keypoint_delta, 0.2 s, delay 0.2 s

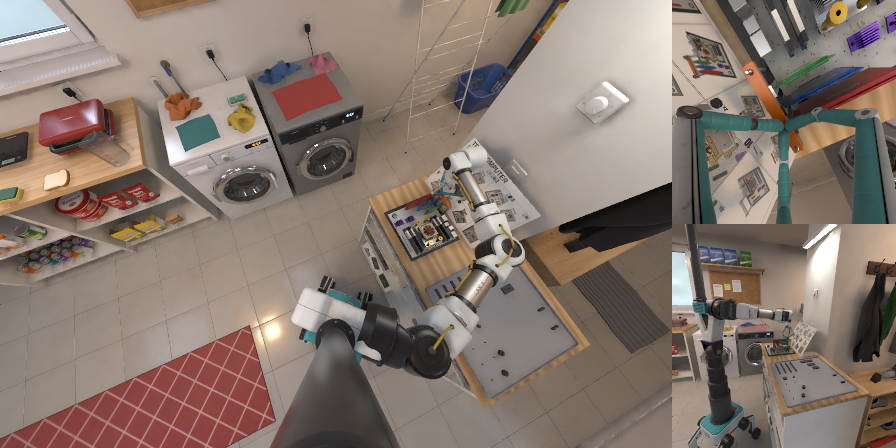R 505 981 534, 0 100 1, -81 0 58, 3, tips 0 -7 166, 7 4 167, -7 4 167. Base. Camera 1064, 0 93 36, 100 0 0

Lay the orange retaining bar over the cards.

R516466465512500489488500506t500490504i505503501m496503501 B500500500
